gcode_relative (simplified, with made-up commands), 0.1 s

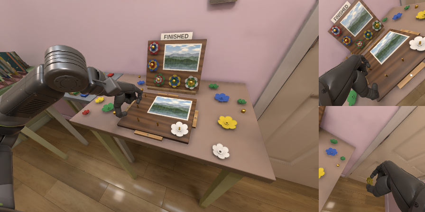R 510 -255 1026, 0 0 -100, 98 -21 0, 10, tips 15 30 124, 15 66 125, 7 44 70, -10 41 63, -21 40 57. L 476 252 894, 0 0 -100, -97 23 0, 34, tips 15 -13 109, 15 -81 111, 6 -44 74, -10 -40 66, -21 -39 59. Base. Head 20 26. Camera 233 32 1172, 68 31 -67, 33 -94 -10

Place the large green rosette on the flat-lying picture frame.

T1 G91 G1 X0.0 Y0.0 Z0.0 A0.0 B0.0 C0.0 S8.9
T2 G91 G1 X2.4 Y21.6 Z0.3 A0.0 B0.0 C0.0 S34.3
